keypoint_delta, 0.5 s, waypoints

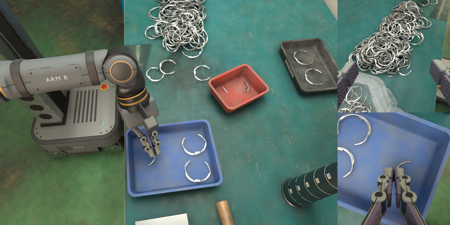R -45 552 206, 23 87 -44, -88 0 -47, 3. L -52 376 1014, 34 60 -73, -90 -2 -44, 106. Camera 1347, -1 87 49, 100 1 0

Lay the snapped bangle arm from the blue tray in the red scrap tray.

R516462514497499498505499502 L499500500501500500501500500
